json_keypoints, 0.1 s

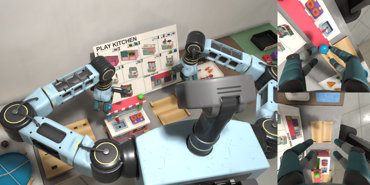R 453 -124 221, -1 0 -100, -96 -29 1, 51, tips 19 -34 130, 19 34 131, -19 34 131, -19 -34 131. L 402 213 189, 0 0 -100, -93 36 -1, 32, tips 18 24 131, 19 -24 131, -19 -24 131, -19 24 131. Base. Camera -221 255 1109, 58 -16 -80, -18 -98 7
{"right": {"points": [454.0, -124.0, 340.9, 487.2, -113.2, 220.6, 418.8, -134.0, 221.2], "thumb": [18.6, -33.6, 130.5], "index": [18.6, 34.1, 131.2], "middle": [-18.6, 33.8, 130.8], "ring": [-18.6, -33.9, 131.0]}, "left": {"points": [401.1, 213.5, 308.7, 377.2, 222.4, 188.6, 426.1, 203.6, 188.9], "thumb": [18.4, 24.2, 131.2], "index": [18.6, -24.4, 130.6], "middle": [-18.6, -23.8, 131.1], "ring": [-18.6, 23.8, 131.1]}, "base": [0.0, 0.0, 0.000]}

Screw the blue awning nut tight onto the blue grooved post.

{"right": {"points": [454.0, -124.1, 340.7, 487.5, -113.3, 220.5, 418.6, -134.2, 221.0], "thumb": [18.6, -33.8, 130.5], "index": [18.6, 35.0, 131.2], "middle": [-18.6, 34.7, 130.8], "ring": [-18.6, -34.7, 131.0]}, "left": {"points": [390.0, 214.0, 308.1, 365.5, 207.4, 188.0, 415.7, 220.3, 188.3], "thumb": [18.4, 23.3, 131.3], "index": [18.6, -25.3, 130.6], "middle": [-18.6, -23.6, 131.2], "ring": [-18.6, 23.5, 131.2]}, "base": [-0.2, 0.1, 0.000]}
